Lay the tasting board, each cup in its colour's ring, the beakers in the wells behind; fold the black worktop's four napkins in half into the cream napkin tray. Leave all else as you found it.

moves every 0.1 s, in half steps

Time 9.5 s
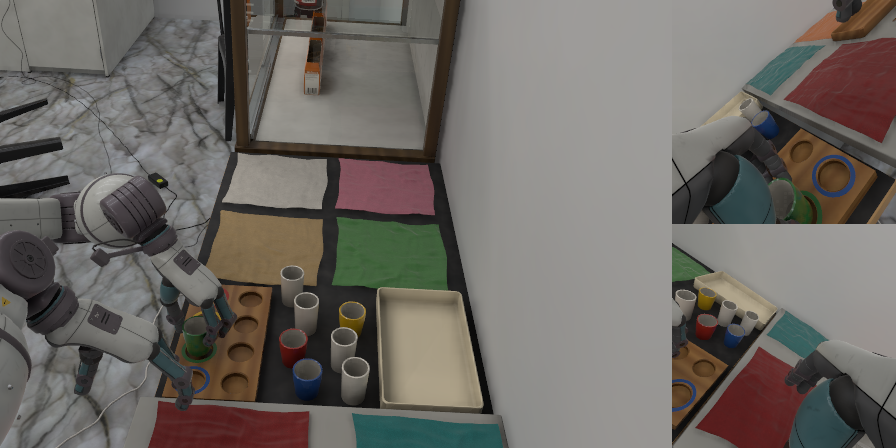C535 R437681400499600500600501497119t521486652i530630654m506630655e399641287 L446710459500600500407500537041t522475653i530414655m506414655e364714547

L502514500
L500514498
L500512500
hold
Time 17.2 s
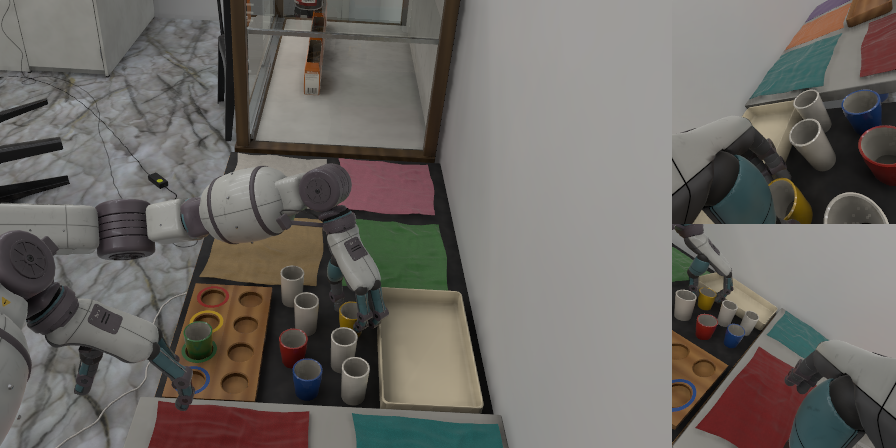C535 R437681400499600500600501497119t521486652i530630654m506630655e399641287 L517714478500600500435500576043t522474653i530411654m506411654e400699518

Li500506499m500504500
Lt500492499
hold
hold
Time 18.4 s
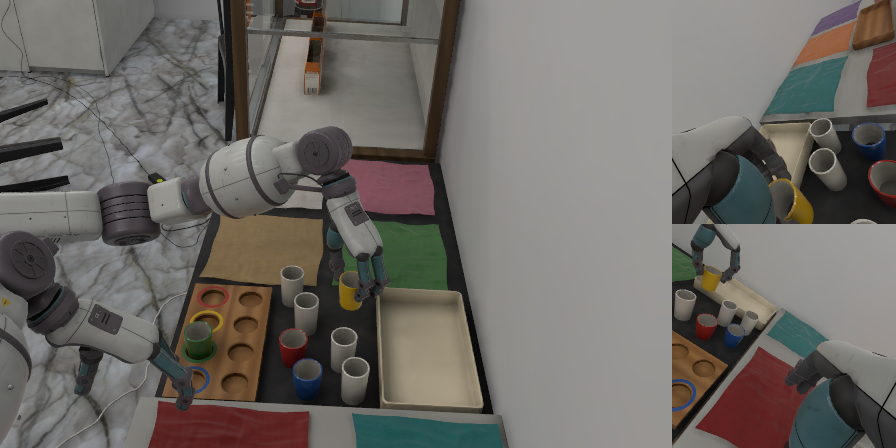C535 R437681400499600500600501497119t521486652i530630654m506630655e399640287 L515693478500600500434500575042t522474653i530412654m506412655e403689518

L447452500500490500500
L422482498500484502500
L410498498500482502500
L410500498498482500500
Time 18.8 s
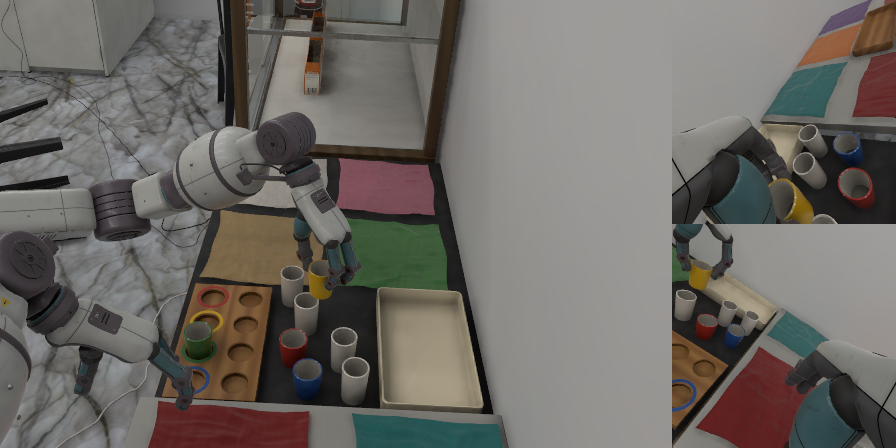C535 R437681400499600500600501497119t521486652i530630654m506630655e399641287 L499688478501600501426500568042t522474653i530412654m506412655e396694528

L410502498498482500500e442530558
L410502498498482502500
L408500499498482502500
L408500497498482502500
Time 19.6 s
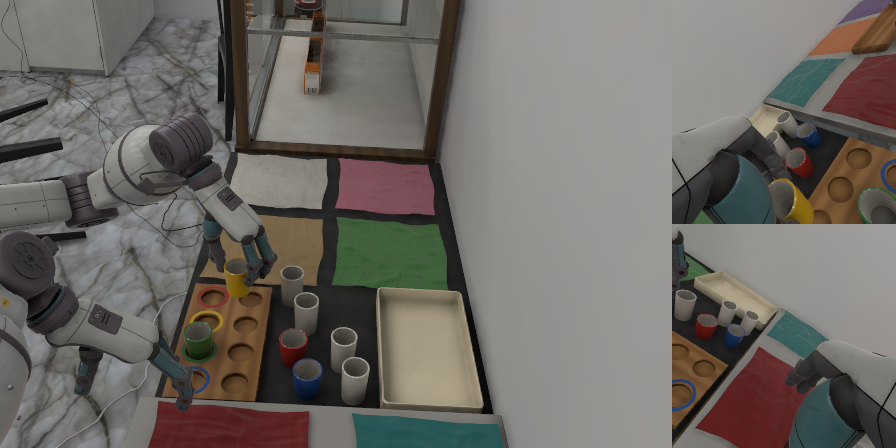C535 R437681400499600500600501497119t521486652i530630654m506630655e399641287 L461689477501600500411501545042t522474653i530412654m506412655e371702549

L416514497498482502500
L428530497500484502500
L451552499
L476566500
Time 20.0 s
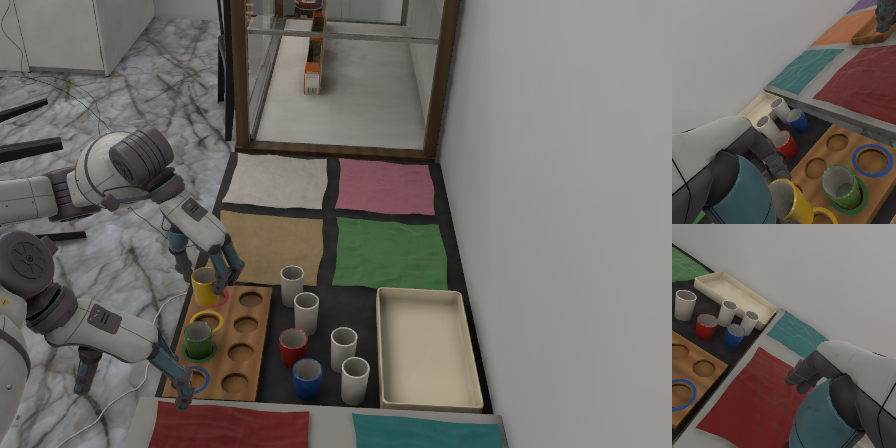C535 R436681400499600500600501497119t521486652i530630654m506630655e399641287 L447696477501600500407501537042t522474653i530412654m506412655e359704556

L492566501498500502500
L498554500
L500538500
L500524500
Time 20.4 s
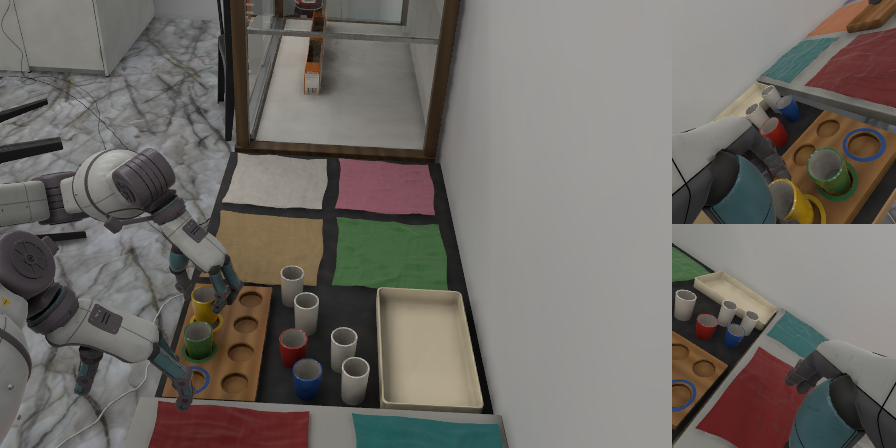C535 R437681400499600500600501497119t521486652i530630654m506630655e399641287 L447707477500600500407500537042t522474653i530412654m506412655e352708557

L500512500
hold
hold
hold
L500504498
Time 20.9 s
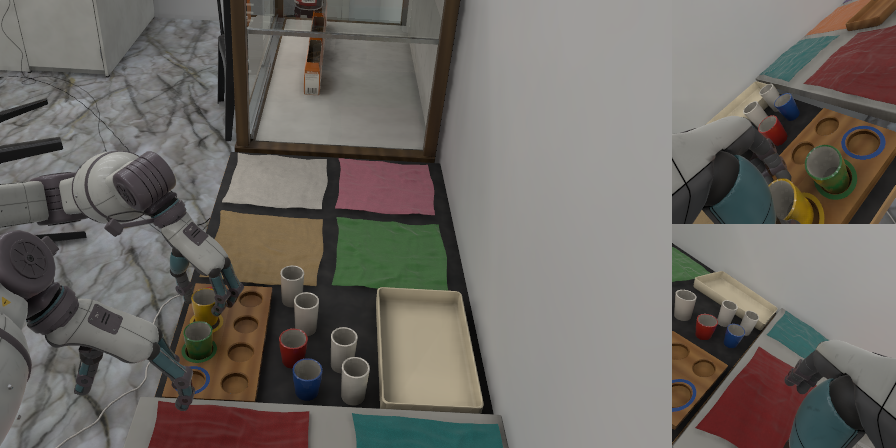C535 R437681400499600500600501497119t521486652i530630654m506630655e399641287 L447708477500600500407500537042t522474653i530412654m506412655e352708557

L498508498
L498514500
L500514502
L500514500
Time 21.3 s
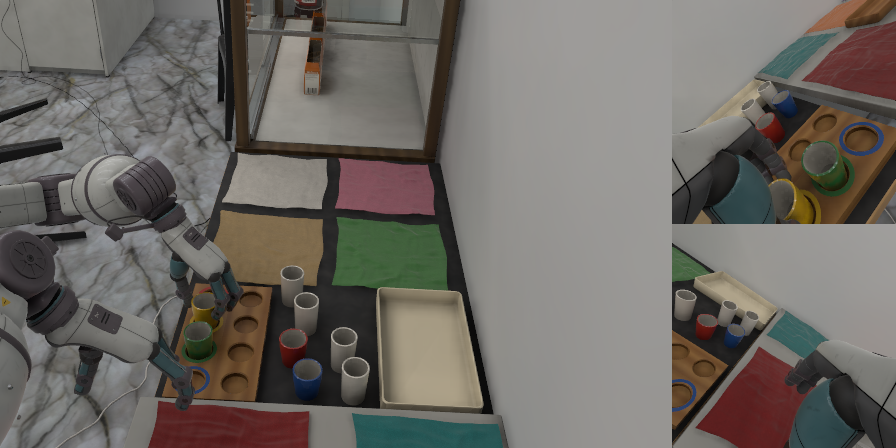C535 R437681400499600500600501497119t521486652i530630654m506630655e399641287 L447711477500600500407500537042t522474653i530412654m506412655e350709558

L500512500m501504498
hold
hold
hold
L500500500t500496500i500502500m500502500
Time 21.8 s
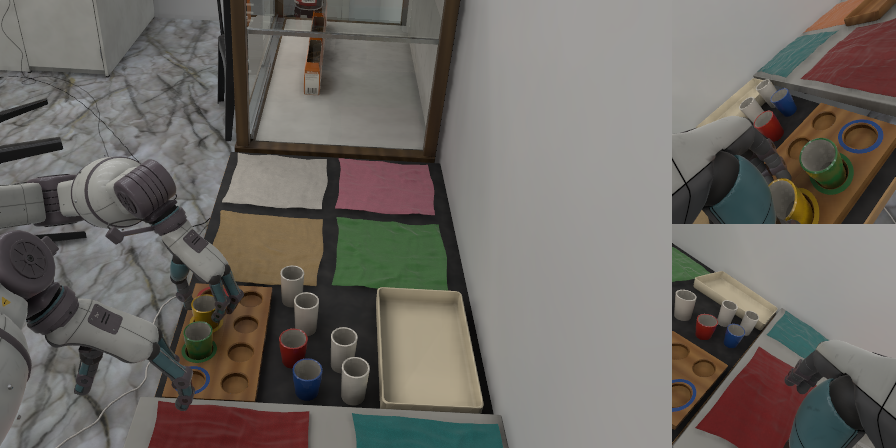C535 R437681400499600500600501497119t521486652i530630654m506630655e399641287 L447712477500600500407500537042t522474653i530412654m506412654e350710558

Lt500499500i499500500m500500501
Lt500501500i500499500m500499500
hold
Lt500501500i500499500m500499500
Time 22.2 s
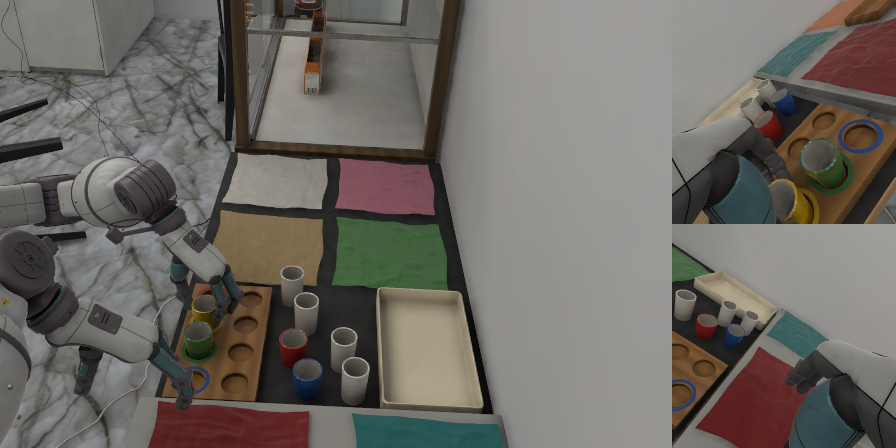C535 R437681400499600500600501497119t521486652i530630654m506630655e399641287 L447712477500600500407500537045t521476653i530410654m506411654e350710558

Lt500501500i500499500m500498500
Lt500505500i500495500m500494500
Lt500508500i500491500m500491500
Lt500508500i500490500m500490500
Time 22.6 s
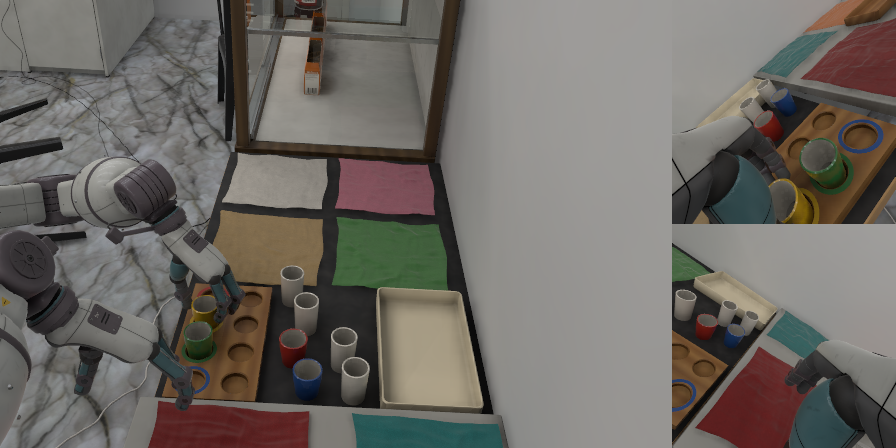C535 R437681400499600500600501497119t521486652i530630654m506630655e399641287 L447712477500600500407500537052t521479653i530407654m506406654e350710558

hold
hold
hold
hold
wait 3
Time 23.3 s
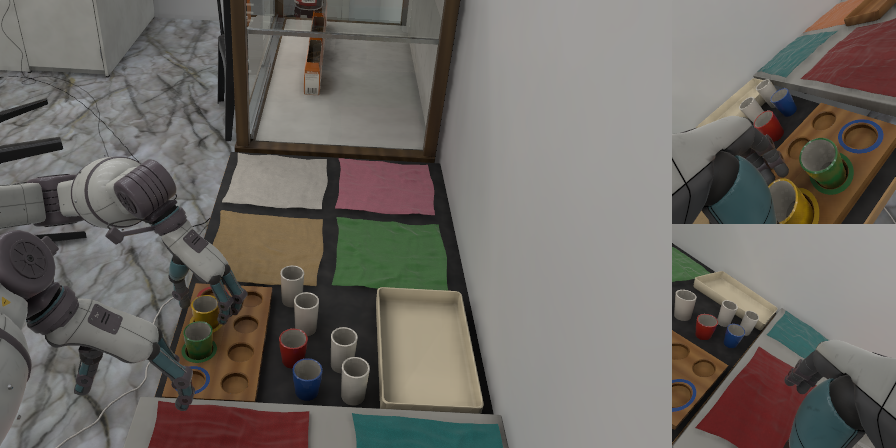C535 R437681400499600500600501497119t521486652i530630654m506630655e399641287 L447712477500600500407500537067t521486653i530399654m506398654e350710558

L500488500
L500472500
L500456500
L502446498
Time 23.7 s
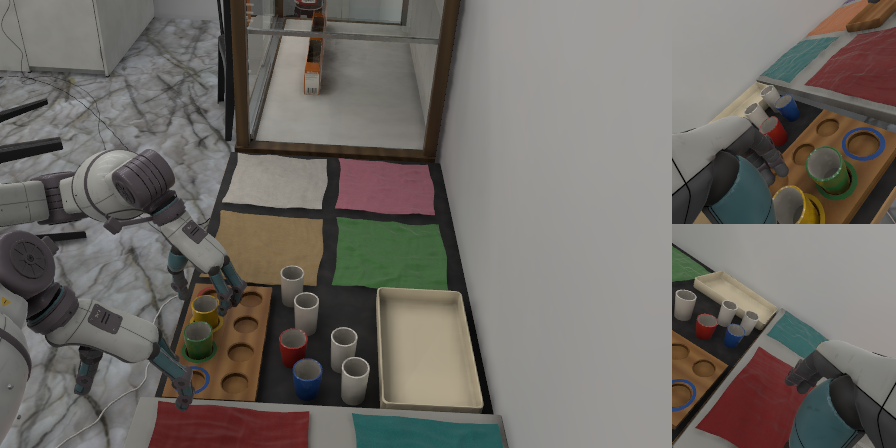C535 R437681400499600500600501497119t521486652i530630654m506630655e399641287 L447705477500600500407500537067t521486653i530399654m506398654e352708558

L511438494500496500500
L522440490500492500500
L538460485500484500500
L551482478500474502500
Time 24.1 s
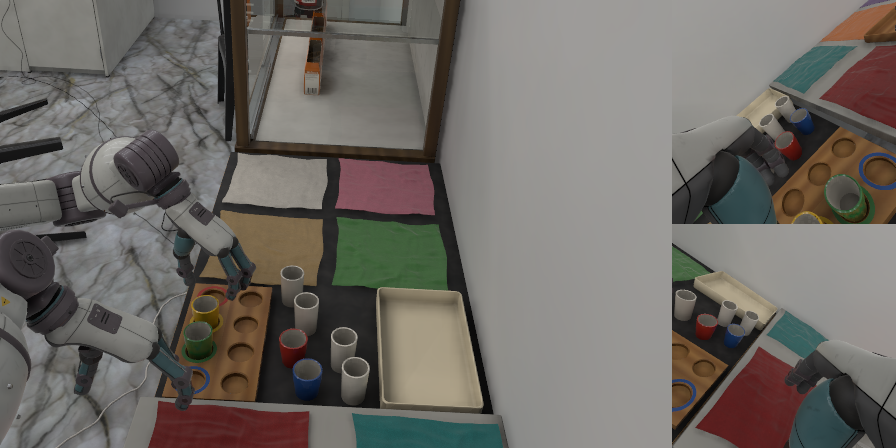C535 R437681400499600500600501497119t521486652i530630654m506630655e399641287 L451695475500600500405500531067t521486653i530399654m506398654e363705553

L560496474500468500500
L566500471502468500500
L568502471502468500500
L568500471500468498500
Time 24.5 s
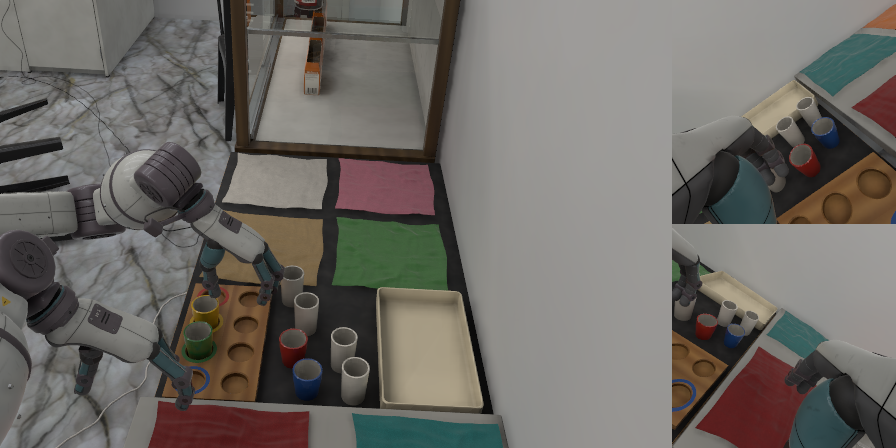C535 R437681400499600500600501497119t521486652i530630654m506630655e399641287 L465695469499600500400499508067t521486653i530399654m506398654e377705542

L568502471500466498500
L568502471502466498500
L568502471502468498500
L566502471502468500500
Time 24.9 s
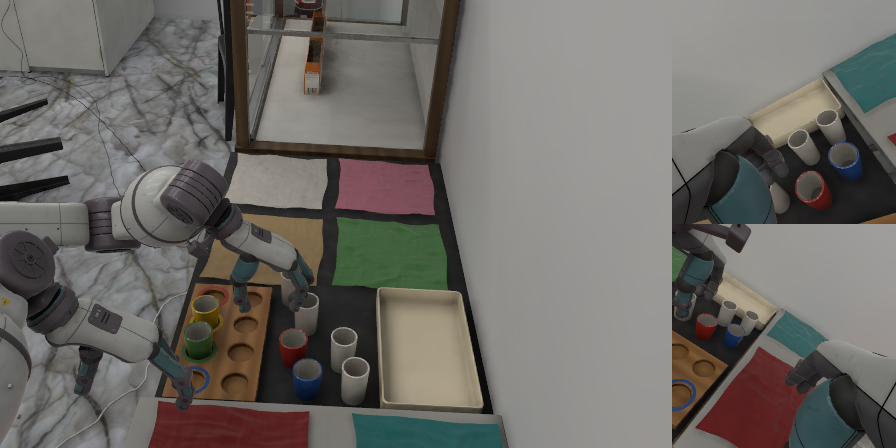C535 R437681400499600500600501497119t521486652i530630654m506630655e399641287 L481695462499600499402499481067t521486653i530399654m506398654e390705529

L551504478502470500500
L537506483502472498500e530490464
L530516488502482498500
L526526489
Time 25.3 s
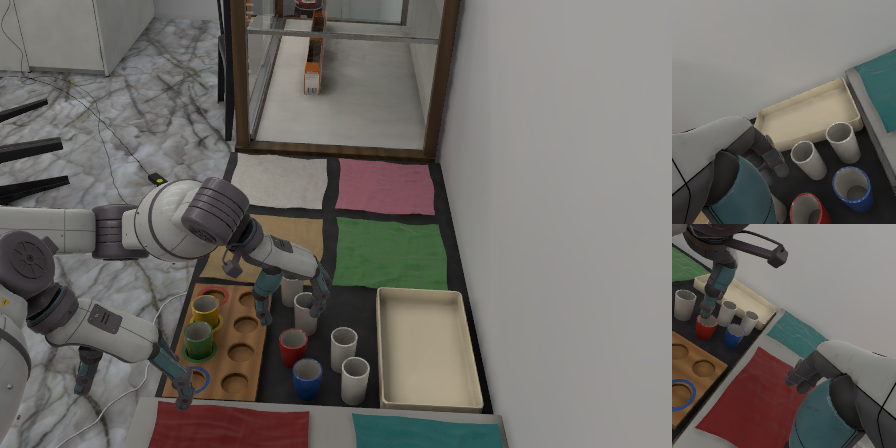C535 R437681400499600500600501497119t521486652i530630654m506630655e399640287 L489697459499600500406500465067t521486653i530399654m506398654e397703520

L519530492
L509524496
L502514500
hold
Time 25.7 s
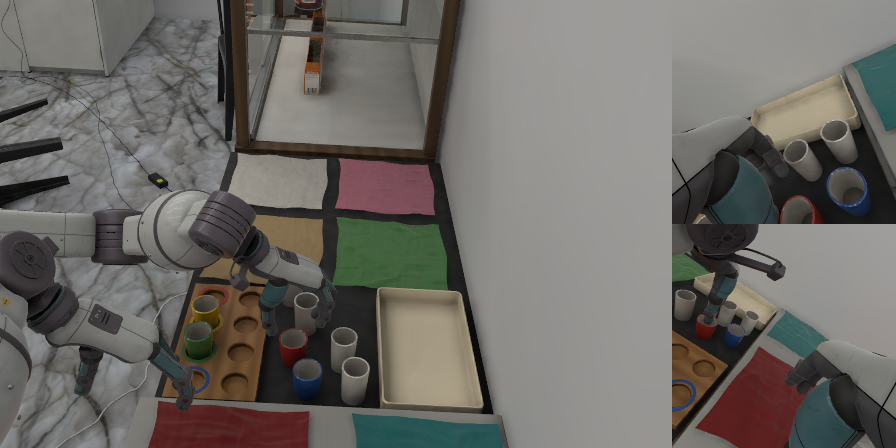C535 R437681400499600500600501497119t521486652i530630654m506630655e399641287 L491701458500600500406500465067t521486653i530399654m506398654e397705519

hold
hold
L500510500500498500500
L500520502500494500500
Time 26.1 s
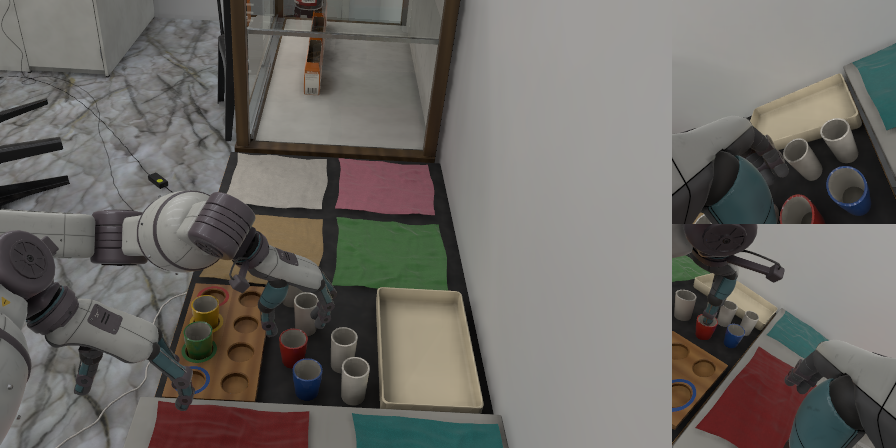C535 R437681400499600500600501497119t521486652i530630654m506630655e399641287 L491703458500600500407500464067t521486653i530399654m506398654e396705519

L498532502498492500500
L498538502500490500500
L500544500500488500500
L500540500500490500500
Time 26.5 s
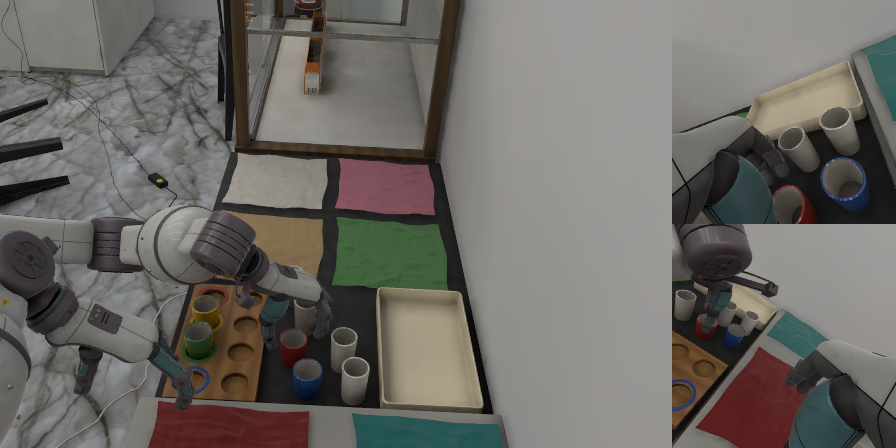C535 R437681400499600500600501497119t521486652i530630654m506630655e399641287 L491710458500600500409500458067t521486653i530399654m506398654e395710519

L500530500500492500500
L498520500500494500500
L498510500
hold
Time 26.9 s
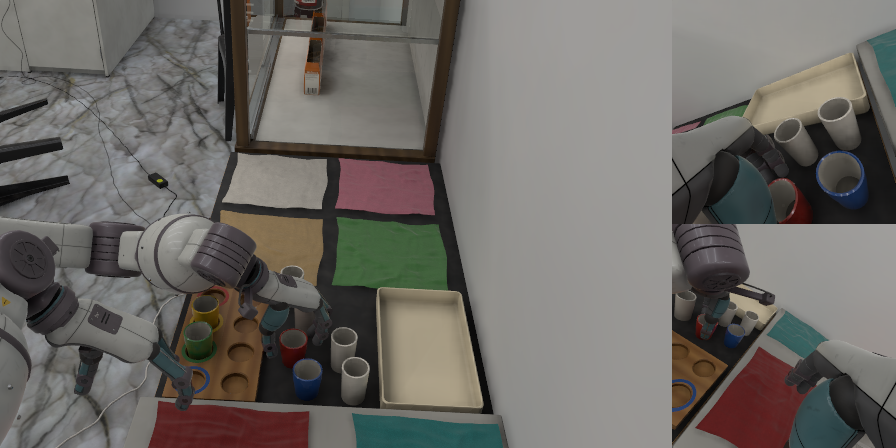C535 R437681400499600500600501497119t521486652i530630654m506630655e399641287 L490714458500600500411500454067t521486653i530399654m506398654e394712518

hold
Lt500496500i500502500m500502500
Lt500493500i500505500m500505500
Li500505500
Lt500496500i500505500m500505500
Lt500497500i500505500m500505500
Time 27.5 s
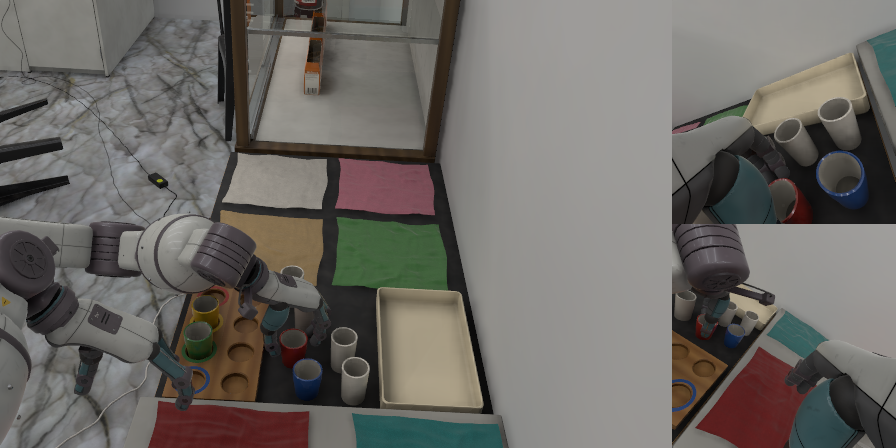C535 R437681400499600500600501497119t521486652i530630654m506630655e399641287 L490714458500600500411500454055t521479653i530404654m506403654e394712518

Lt500497500i500505500m500505500
Lt500496500i500505500m500505500
Lt500496500i500505500m500505500
Lt500501500i500504500m500505500
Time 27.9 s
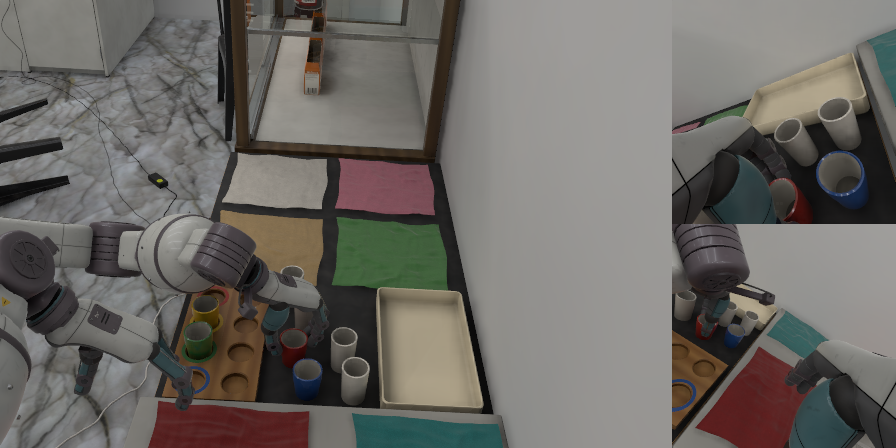C535 R437681400499600500600501497119t521486652i530630654m506630655e399641287 L490714458500600500411500454046t522476653i530410654m506409654e394712518

Li500501500m500505500
Li500499500m500505500
Lt500496500i500501500m500499500
Lt500492499i500504500m500499500
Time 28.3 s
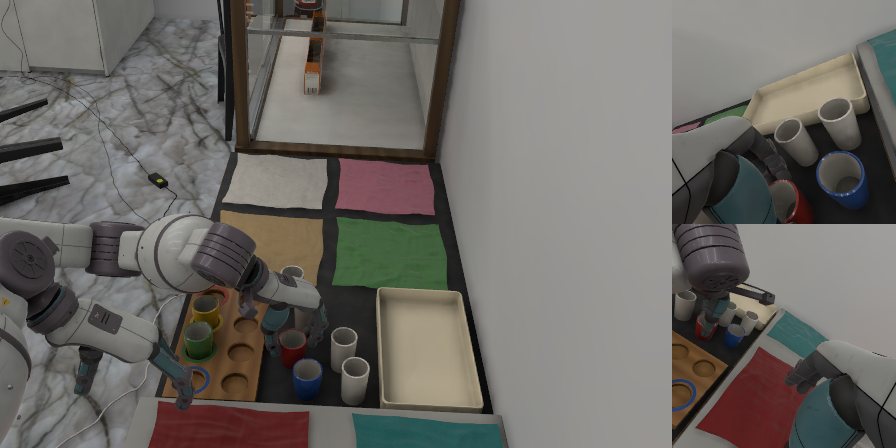C535 R437681400499600500600501497119t521486652i530630654m506630655e399641287 L490714458500600500411500454045t522477654i530412655m506413655e394712518

Lt500488498i500506499m500501499
Li500506499m500503499
Lt501490499i500507499m500505499
hold
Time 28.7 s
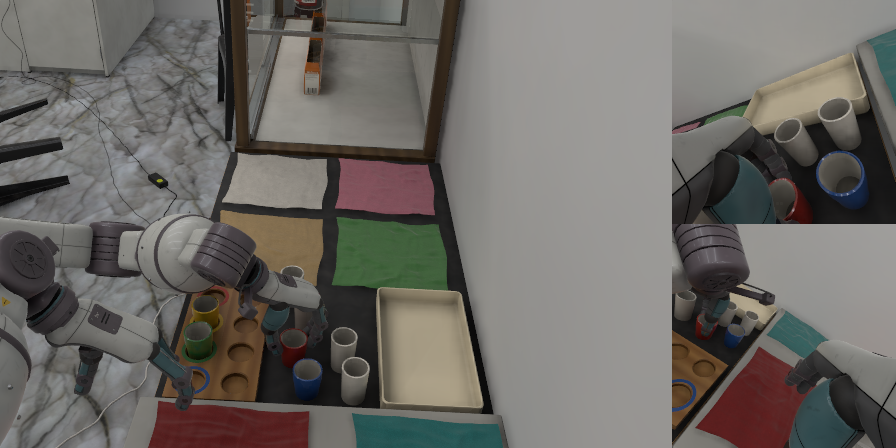C535 R437681400499600500600501497119t521486652i530630654m506630655e399641287 L490714458500600500411500454042t521475653i530413655m506413655e394712518

hold
hold
L500490500t501493499i500504499m500503499
L500478500e509484502
L500460500
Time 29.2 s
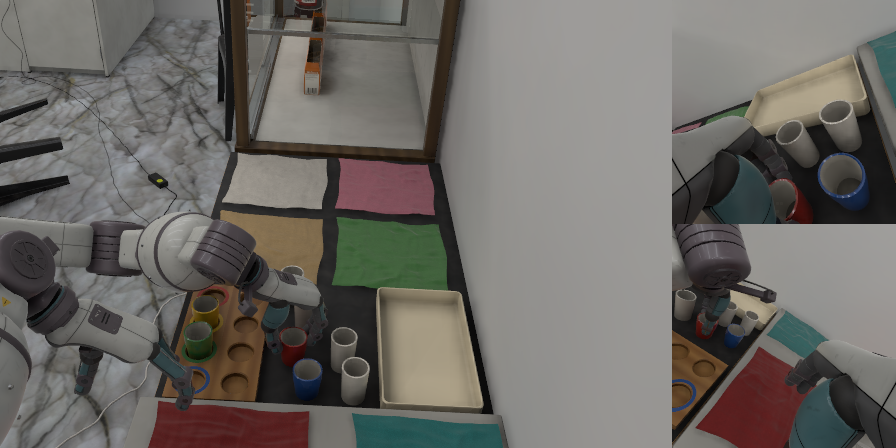C535 R437681400499600500600501497119t521486652i530630654m506630655e399641287 L490713458500600500411500454042t522476653i530413655m506413655e394711518

L500448500
L500434500t500491499i499505499
L498424500
L493420505500502500500t500489498i500506499e518458501
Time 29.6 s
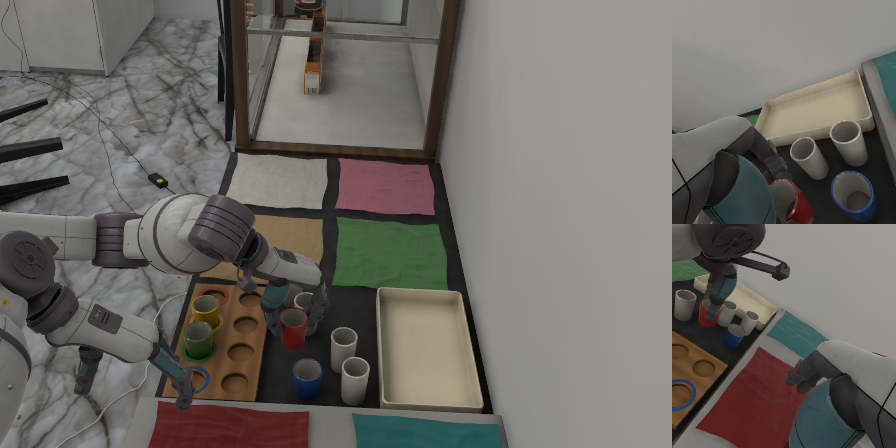C535 R437681400499600500600501497119t521486652i530630654m506630655e399641287 L490699459500600500411500454042t521476653i530413655m506413655e398704517

L483426515500506500500e507448525
L463452531500516500500m500504499e478446569
L446480547500526500500e448456601
L435498557500530500500e430478603
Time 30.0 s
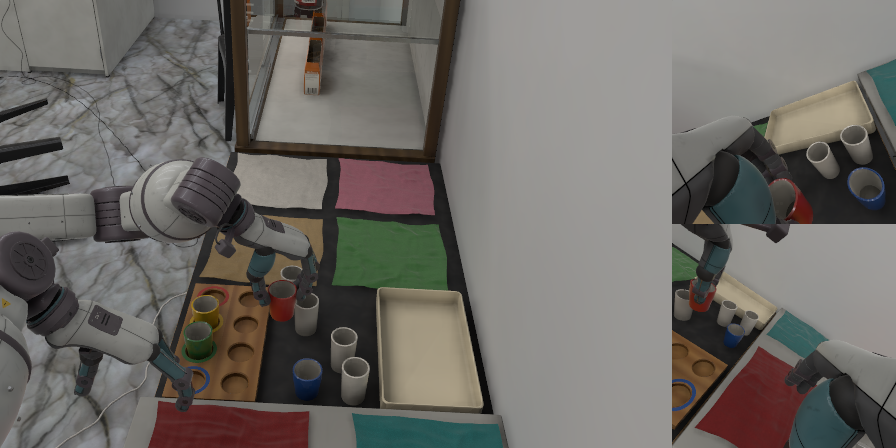C535 R437681400499600500600501497119t521486652i530630654m506630655e399641287 L483689464500600501407500464042t521475653i530413655m506413655e395694529

L432500560498532500500e422494592
L429502558498532502500
L430500560498532502500
L430500560498532502500
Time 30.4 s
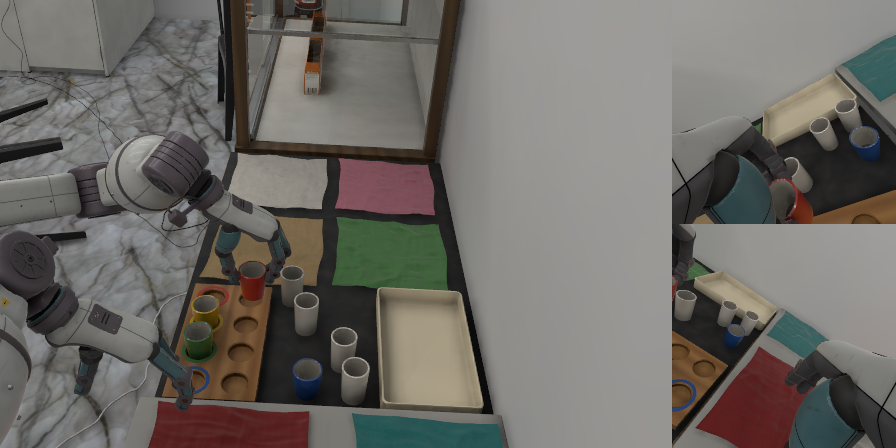C535 R437681400499600500600501497119t521486652i530630654m506630655e399641287 L470688475500600501401500483042t521475653i530413655m506413655e377693547

L430502560500532500500
L431504558500532500500
L435504555498530502500
L446514547498528502500e412486549
